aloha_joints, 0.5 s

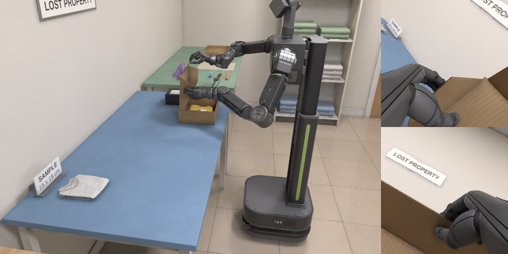R joints 76 35 -90 116 -26 -69 104, 591 -12 338, 85 29 -44, 46 1 89, 0, tips 14 35 103, 20 45 105, 5 44 104, -8 36 47, -19 35 42. L joints 16 36 -38 115 141 47 -17, 577 151 223, 79 -61 0, -61 -79 0, 35, tips 13 -16 105, 19 -64 105, 5 -63 105, -8 -34 56, -18 -33 50. Torso joints 756. Base. Camera 227 1909 821, 17 -89 -42, -98 -19 -1
[0.280, 0.627, -0.668, 2.009, 2.456, 0.817, -0.294, 0.44, 0.013, -0.016, 0.105, 0.019, -0.064, 0.105, 0.005, -0.063, 0.105, -0.008, -0.034, 0.056, -0.018, -0.033, 0.050, 1.321, 0.604, -1.575, 2.026, -0.459, -1.196, 1.818, 0.00, 0.014, 0.035, 0.103, 0.020, 0.045, 0.105, 0.005, 0.044, 0.104, -0.008, 0.036, 0.047, -0.019, 0.035, 0.042, 0.756, 0.000, 0.000, 0.000]

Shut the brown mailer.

[0.284, 0.625, -0.668, 2.003, 2.458, 0.815, -0.294, 0.44, 0.012, -0.015, 0.105, 0.019, -0.063, 0.105, 0.005, -0.063, 0.105, -0.008, -0.034, 0.055, -0.017, -0.033, 0.050, 1.292, 0.604, -1.588, 2.012, -0.519, -1.184, 1.849, 0.00, 0.015, 0.057, 0.091, 0.015, 0.027, 0.096, 0.004, 0.030, 0.096, -0.008, 0.036, 0.047, -0.018, 0.035, 0.042, 0.755, 0.000, 0.000, 0.000]
